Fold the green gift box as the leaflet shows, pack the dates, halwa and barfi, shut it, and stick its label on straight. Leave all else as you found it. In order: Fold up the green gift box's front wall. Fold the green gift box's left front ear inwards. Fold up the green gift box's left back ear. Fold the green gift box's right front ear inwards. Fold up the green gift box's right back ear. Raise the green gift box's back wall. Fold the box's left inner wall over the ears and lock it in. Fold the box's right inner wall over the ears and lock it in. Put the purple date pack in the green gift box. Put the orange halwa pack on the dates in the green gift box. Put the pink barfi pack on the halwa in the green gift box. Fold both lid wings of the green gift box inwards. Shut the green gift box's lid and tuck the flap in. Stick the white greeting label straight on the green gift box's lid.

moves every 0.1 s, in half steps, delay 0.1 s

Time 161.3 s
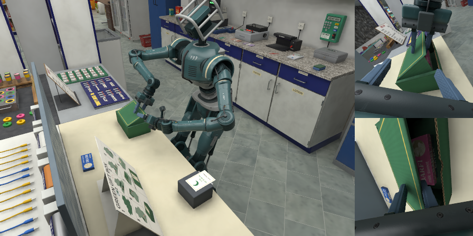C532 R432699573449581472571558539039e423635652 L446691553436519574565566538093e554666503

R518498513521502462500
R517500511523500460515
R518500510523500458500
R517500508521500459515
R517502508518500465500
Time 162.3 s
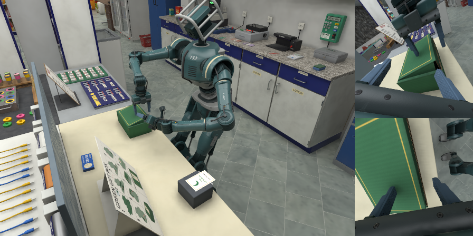C532 R439701577500600500588500547078e424637651 L446691553436519574565566538093e554666503

R503522503
R501518501
hold
hold
hold
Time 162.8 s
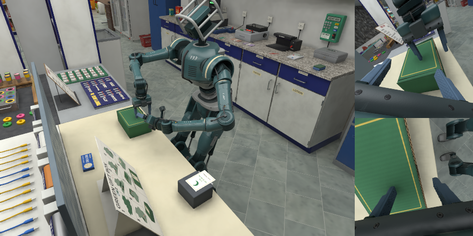C532 R440705578500600499588500547078e424639651 L446691553436519574565566538093e554666503

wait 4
R499468504 L548496460530494470460
R493438510501494499485 L593494421559486440460
R483440520500464500500 L603494408566480436460
R473466533500434500472 L595496414565480440460
R466482543500420500500 L595498411568476443460
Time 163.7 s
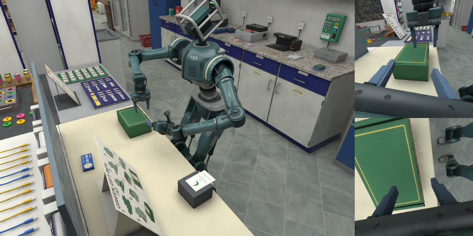C532 R437694581500600500578500563062e422634656 L464690537435516574576516563068e572655500

R463486545500418500474 L599500404571470446466
R465488547501418499500 L596500404568468452500
R462488547501416499476 L590502406564466456500
R462488547500416500500 L587504404564462462500
R462488547500418500478 L592504397565458466500
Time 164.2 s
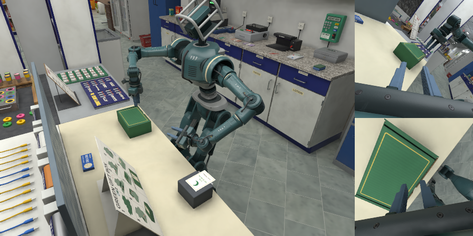C532 R427691594500600500511500599018e421631670 L489690512419508559544441568030e588637502

R462488547500418500500e500488548 L596508392562454472500
R466488543500422500500 L595510391559450477500
R479494527501452499500 L592512388557446483500
R493498510501484499500 L592514388554444489500
L587514392545446494500
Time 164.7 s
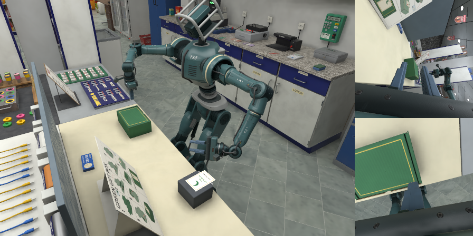C532 R419688604500600500452500588000e421630679 L515692481402506519501405532030e592626504

L585514398537446500500
L586516394533444504500
L583518397528446508500
L554512435516466507500
L517506477506488503500
